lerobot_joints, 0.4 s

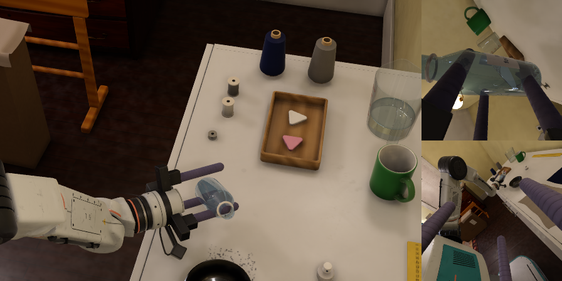R joints 130 84 81 138 142 39 -52, 407 -79 371, 23 96 -19, 97 -21 13, 116. L joints 129 8 -38 114 -17 71 -112, 619 669 91, 78 61 -15, -37 26 -89, 76. Torso joints 649. Camera 736 -52 1068, -13 65 -75, 98 20 1
{"right_j1.pos": 130.5, "right_j2.pos": 84.2, "right_j3.pos": 80.8, "right_j4.pos": 138.0, "right_j5.pos": 141.7, "right_j6.pos": 39.1, "right_j7.pos": -52.0, "right_grip.pos": 100, "left_j1.pos": 129.1, "left_j2.pos": 8.3, "left_j3.pos": -38.0, "left_j4.pos": 114.0, "left_j5.pos": -16.6, "left_j6.pos": 71.1, "left_j7.pos": -112.0, "left_grip.pos": 66, "t1.pos": 649.1}

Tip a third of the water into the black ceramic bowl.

{"right_j1.pos": 130.4, "right_j2.pos": 84.2, "right_j3.pos": 80.8, "right_j4.pos": 138.0, "right_j5.pos": 141.7, "right_j6.pos": 39.1, "right_j7.pos": -52.1, "right_grip.pos": 100, "left_j1.pos": 131.0, "left_j2.pos": 16.6, "left_j3.pos": -35.8, "left_j4.pos": 106.9, "left_j5.pos": -11.3, "left_j6.pos": 66.4, "left_j7.pos": -104.0, "left_grip.pos": 59, "t1.pos": 649.6}
